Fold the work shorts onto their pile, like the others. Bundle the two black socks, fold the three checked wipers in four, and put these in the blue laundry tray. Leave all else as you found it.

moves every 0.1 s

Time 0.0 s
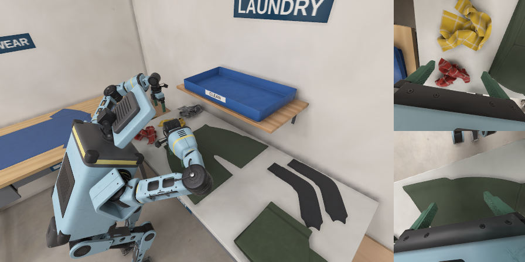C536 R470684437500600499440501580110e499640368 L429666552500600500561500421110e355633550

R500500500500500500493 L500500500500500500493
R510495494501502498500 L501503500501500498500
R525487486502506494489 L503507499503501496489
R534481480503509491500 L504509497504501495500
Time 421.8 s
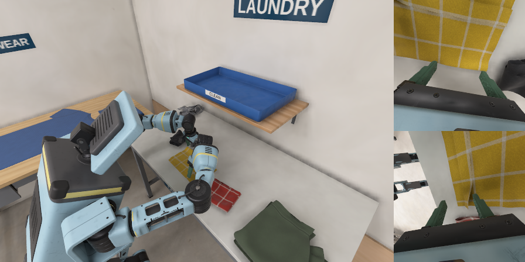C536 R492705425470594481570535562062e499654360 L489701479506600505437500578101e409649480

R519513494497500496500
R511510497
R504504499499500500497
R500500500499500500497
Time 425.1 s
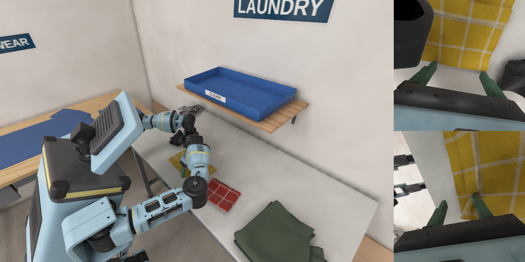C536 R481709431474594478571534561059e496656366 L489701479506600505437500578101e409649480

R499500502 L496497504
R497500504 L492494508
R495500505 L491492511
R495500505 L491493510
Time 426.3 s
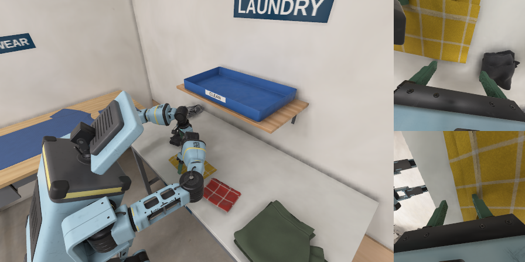C536 R476709437474594477571534561059e492656373 L478694491507600505438500578101e398647491

R494500506 L491496510
R494500507 L491496510
R494500507 L490497510
R493500507 L490497511e489495507
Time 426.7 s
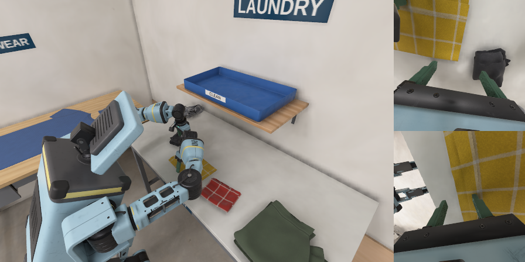C536 R473709440474594477571534561059e490656376 L474692495507600505437500578101e394646494

R493500508e494497509 L490496511
R493500508e493495509 L490496510
R493499508 L490496510
R492502507500500501500 L489500510
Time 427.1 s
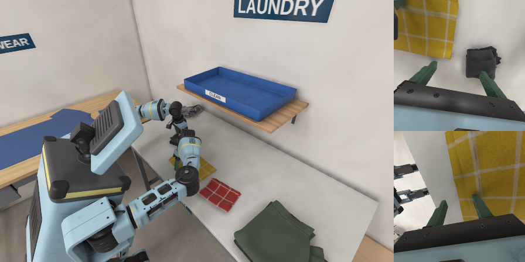C536 R470710444474594477571534561059e488656380 L470691500507600505437500578101e389644497

R493500508 L490498511
R492500508 L491498510
R495500505 L494499506
hold
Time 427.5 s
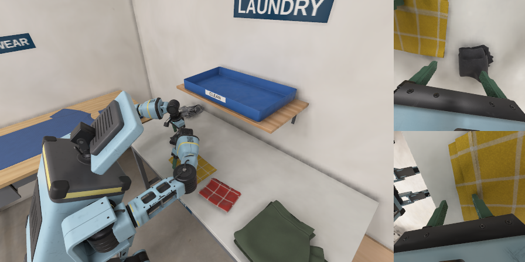C536 R467710447474594477571535561059e485656383 L466690504507600505437500578101e386644499

L500500500
hold
hold
hold
R506490495502500498500
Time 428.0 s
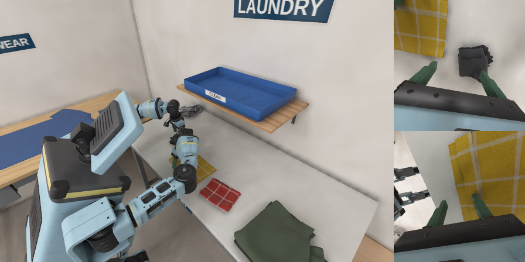C536 R467710447474594478571534561059e485656383 L466690504507600505437500578101e386644499

R513481489503500495500
R518481485504500494500
R520487484505500495497
R524490484505500495500
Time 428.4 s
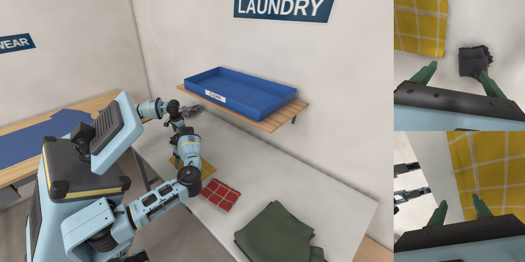C536 R474702441481597484574525563057e492651374 L466690504507600505437500578101e386644499

R526492483504500495500
R525495482505500495500
R523498481505500494494
R522500479505501494500
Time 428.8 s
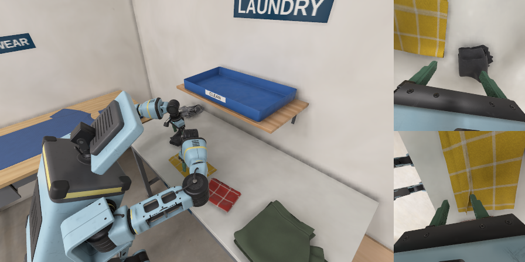C536 R485700433490599491575514564050e498649362 L466690504507600505437500578101e386644499

R521503478505502494495
R519506478505502494500
R516508478505502494500e509498470
R510506486503501496500e505497481
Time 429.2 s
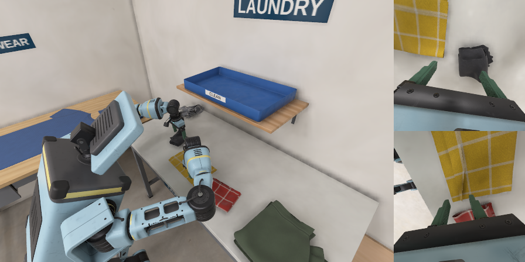C536 R493702423499600499578501563045e503649347 L466690504507600505437500578101e386644499

Re502501493
hold
hold
hold
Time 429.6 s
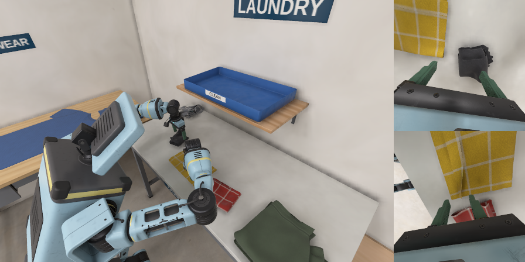C536 R494703422500600500578500563045e503649346 L466690504507600505437500578101e386645499

hold
hold
R501500500
hold
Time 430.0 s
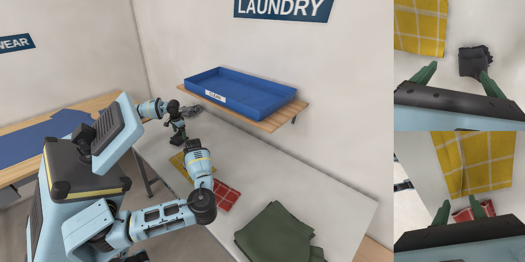C536 R494703422500600500578500563045e503649346 L466690504507600505437500578101e386645499

R500500499
hold
hold
R498508505500501500497
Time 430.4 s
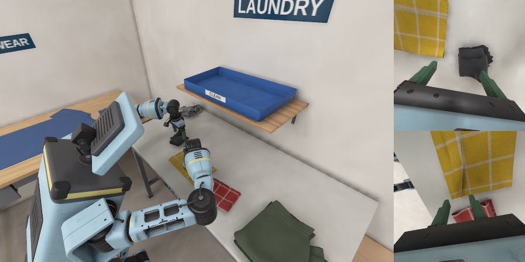C536 R494703422500600500578500563045e503649346 L466690504507600505437500578101e386645499

R496516509501501500485
R496521508
R497519505
R498512502
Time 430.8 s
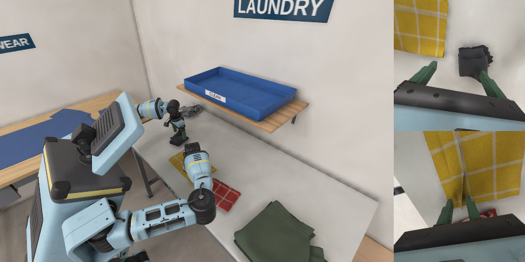C536 R492711425500600500578500562030e503653349 L466690504507600505437500578101e386645499

hold
hold
R500500499500500500470
hold
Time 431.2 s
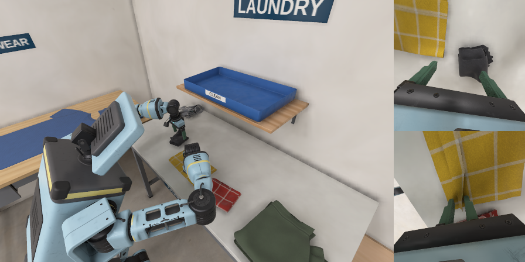C536 R492711425500600500578499562016e503653349 L466690504507600505437500578101e386645499

hold
hold
hold
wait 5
R500490502504500499500
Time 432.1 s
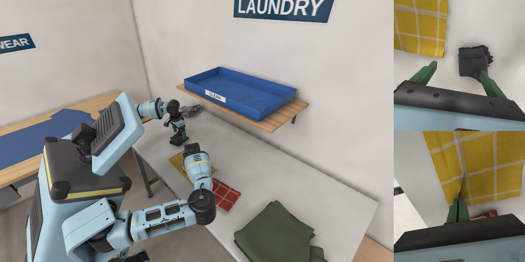C536 R492711425500600500578499562002e503653348 L466690504507600505437500578101e386645499

R501480504508500498500
R501477505510500498500
R501478507510500498500
R502479510510500498500
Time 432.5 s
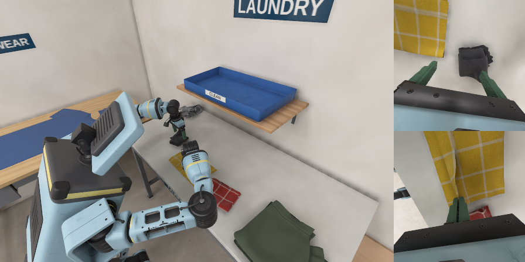C536 R493702427504599514578488561002e504650344 L466690504507600505437500578101e386645499

R503479512510501499500
R503480512509501499500
R503481513508501499500
R503482514507501500500
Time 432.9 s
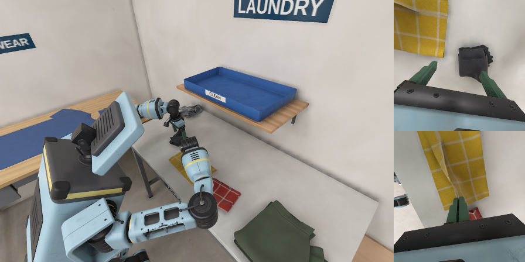C536 R494694432506596527579479558002e504648342 L466690504507600505437500578101e386645499

R503483514506500500500
R502489509
hold
hold
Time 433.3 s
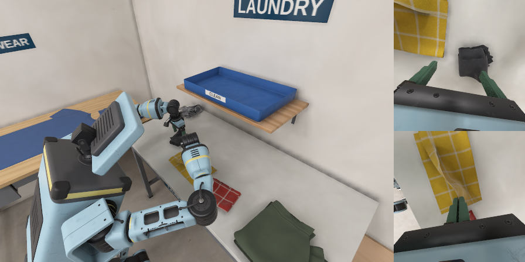C536 R495689436506595532579476557002e504647344 L466690504507600505437500578101e386645499

hold
L497500496500493500495
L495500491499486500491
L494500489498484501500
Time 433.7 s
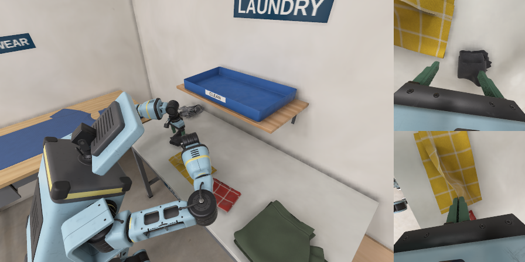C536 R495689436506595532579476557002e504647344 L465690502507600506430501571092e385645500

L494500489498484501496
L495501489499484500500
L495501489499485500497
L495501490498485501500
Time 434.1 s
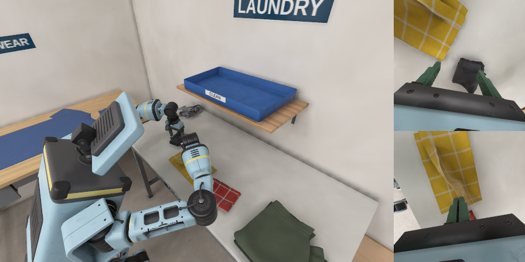C536 R495689436506595532579476557002e504647344 L462690497505600505413502550085e384645500

L495500490498484501496
L496501489499484500500e497497501
L496501489499484500496e496495501
L496501489498484500500e497498501
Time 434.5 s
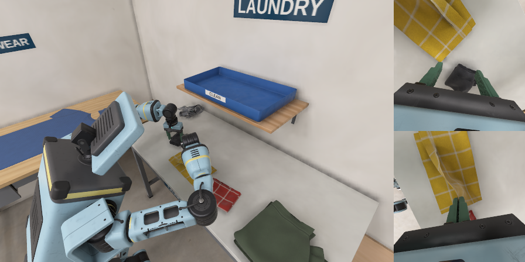C536 R495689436506595532579476557002e504647344 L460691492504600503404503527077e383644501

L496502489498485501497
L497502489498485501500
L497502488498485500496
L497502488498484500500
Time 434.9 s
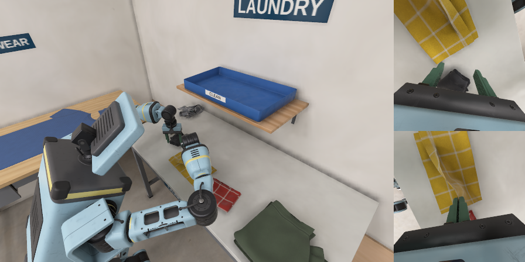C536 R495689436506595532579476557002e504647344 L459692487503600501400503503070e382644501

L498503488498484500497
L498504488498485500500
L498505488498485500497
L499505489498484500500
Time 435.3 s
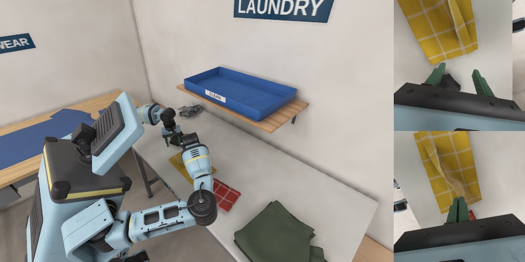C536 R495689436506595532579476557002e504647344 L458693482503600499402503479064e382646501

L499506488498484500497
L499507488498485500500e500499500
Re500496498 L499507488498485500497
L500507488498484500500
